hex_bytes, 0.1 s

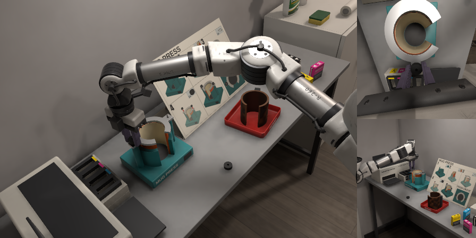R -215 653 657, 0 100 0, 82 0 -57, 27. Base. Camera 816, -8 66 74, 99 12 0

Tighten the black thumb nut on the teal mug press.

800800800800801A49AA5800800800
